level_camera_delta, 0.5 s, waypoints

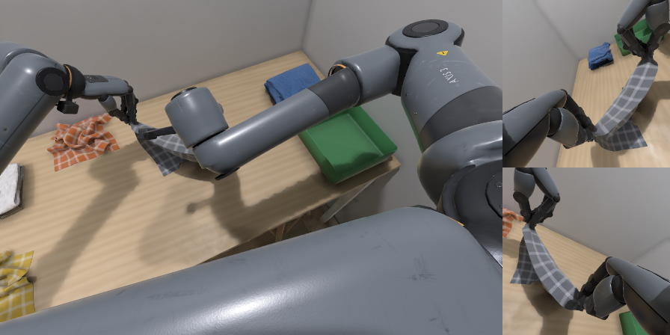R -106 465 317, -1 100 -4, -5 4 100, 0, tips 16 39 123, 23 47 123, 6 51 124, -13 48 121. L -313 465 387, -1 100 -6, -61 -6 -79, 0, tips 13 -38 124, 24 -49 124, 6 -52 125, -13 -48 121. Base. Camera 662, 0 89 46, 100 0 0

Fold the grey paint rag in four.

R551445515495475501501t504525489i499488494m500492497r500500500 L540446469495477500500t507468486i498516493m500510495r500500500 B500500500
